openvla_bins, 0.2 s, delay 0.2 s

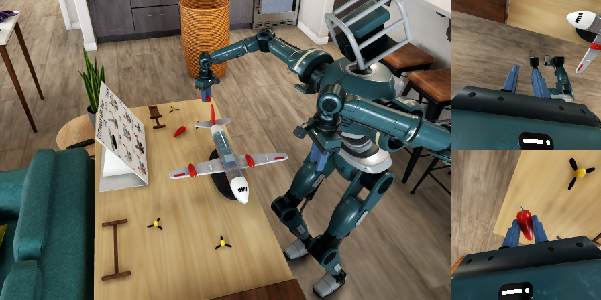R -97 -264 1884, -1 77 64, -57 52 -64, 26. L 259 34 1048, -2 77 63, -25 -62 75, 29. Base. Camera 1069, 1 -77 -64

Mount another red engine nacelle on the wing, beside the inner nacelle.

144 140 96 127 135 135 34 128 128 128 128 128 128 67 128 128 128
